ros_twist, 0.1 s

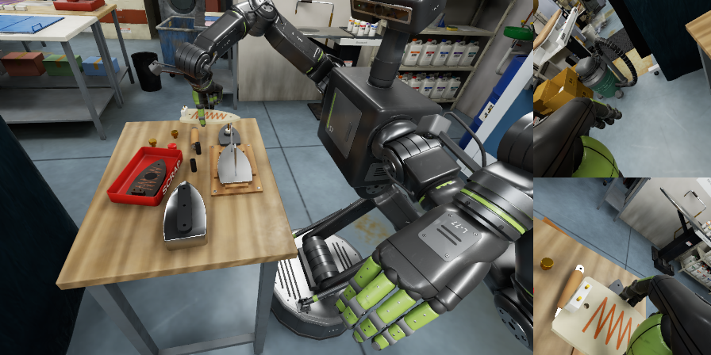R 471 -169 1013, -4 -1 -100, -24 -97 2, 78, tips 16 1 125, 24 95 126, 6 94 125, -10 42 56, -22 42 51. L 270 480 1099, 1 0 -100, -97 -26 -1, 96, tips 15 12 123, 21 -106 124, 4 -106 125, -13 -107 122, -28 -104 102. Base. Camera 462 596 1406, -20 -73 -65, -98 20 6

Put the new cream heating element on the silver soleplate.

right_twist: {linear: {x: 0.004, y: -0.004, z: 0.004}, angular: {x: 0.00, y: 0.00, z: 0.00}}
right_gripper: {position: 0.063}
right_thumb: {thumb_x: 0.000, thumb_y: 0.000, thumb_z: 0.000}
right_index: {index_x: 0.000, index_y: 0.000, index_z: 0.000}
right_middle: {middle_x: 0.000, middle_y: 0.000, middle_z: 0.000}
right_ring: {ring_x: 0.000, ring_y: 0.000, ring_z: 0.000}
right_little: {little_x: 0.000, little_y: 0.000, little_z: 0.000}
left_twist: {linear: {x: 0.000, y: 0.000, z: 0.000}, angular: {x: 0.00, y: 0.00, z: 0.00}}
left_gripper: {position: 0.096}
left_thumb: {thumb_x: 0.000, thumb_y: 0.000, thumb_z: 0.000}
left_index: {index_x: 0.000, index_y: 0.000, index_z: 0.000}
left_middle: {middle_x: 0.000, middle_y: 0.000, middle_z: 0.000}
left_ring: {ring_x: 0.000, ring_y: 0.000, ring_z: 0.000}
left_little: {little_x: 0.000, little_y: 0.000, little_z: 0.000}
cmd_vel: {linear: {x: 0.000, y: 0.000}, angular: {z: 0.00}}
